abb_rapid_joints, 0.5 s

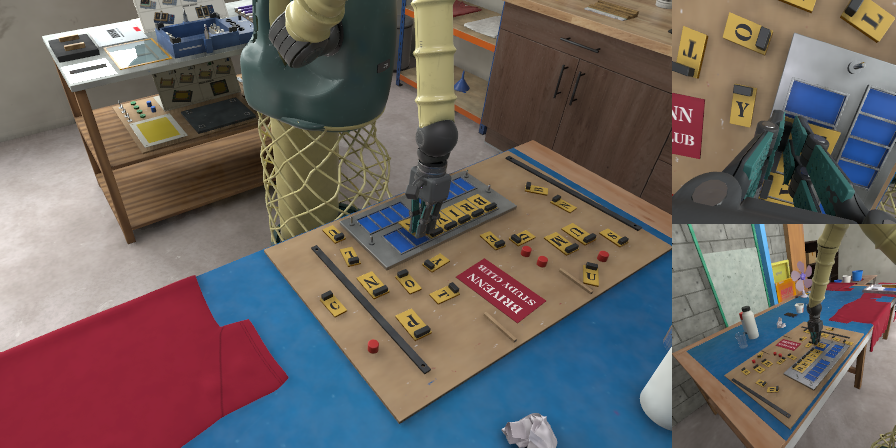R joints 142 2 -16 122 14 -18 80, 605 -378 73, 3 -8 -100, -96 29 -5, 11. Torso joints 604. Base. Camera 1056 -1213 845, -50 58 -64, 76 65 0
MoveAbsJ [141.6,1.6,-16.1,122.2,14.4,-18.1,79.7], vmax, fine, tool0;
g_MoveTo 11.4;
Set_torso [604.1];
Set_base [0.0,0.0,0.0];

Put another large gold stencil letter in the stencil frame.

MoveAbsJ [140.4,1.7,-15.9,121.9,14.6,-17.4,79.6], vmax, fine, tool0;
g_MoveTo 0.5;
